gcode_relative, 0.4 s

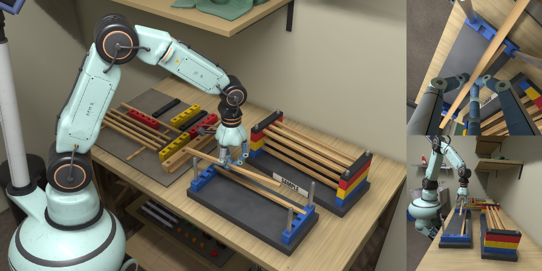R 351 -254 142, -6 -4 -100, 99 10 -6, 9, tips 0 -18 147, 7 6 145, -9 6 144. Base. Camera -426 -884 1033, 57 55 -61, 67 -74 -4

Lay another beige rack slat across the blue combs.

G91 G1 X2.3 Y-71.4 Z-34.4 A-0.9 B0.1 C-3.1 S0.0
M100 (index) -1.4 1.4 -0.1
M100 (middle) 2.1 0.8 0.3
